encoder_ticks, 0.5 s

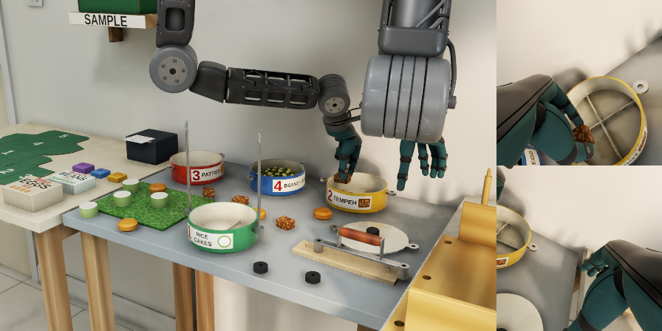R joints -33 14 -24 121 -22 -53 35, 301 -141 902, 0 0 -100, 100 0 0, 96, tips 15 -12 123, 21 106 124, 4 106 125, -13 107 122. L joints -6 12 -42 97 -21 -68 61, 363 67 842, -13 -3 -99, -97 -21 14, 14, tips 16 -26 124, 16 -66 125, 7 -44 69, -10 -41 61. Torso joints 566. Base. Camera -697 -626 1294, 68 66 -33, 70 -72 0
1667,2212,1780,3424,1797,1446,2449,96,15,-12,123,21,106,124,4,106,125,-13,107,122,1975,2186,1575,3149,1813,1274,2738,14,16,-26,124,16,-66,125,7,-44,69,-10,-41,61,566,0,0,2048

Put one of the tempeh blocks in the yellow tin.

1667,2212,1780,3425,1797,1446,2448,96,15,-12,123,21,106,124,4,106,125,-13,107,122,2012,2191,1533,3036,1810,1348,2810,0,16,-29,124,16,-63,125,6,-44,69,-10,-41,62,565,0,0,2048
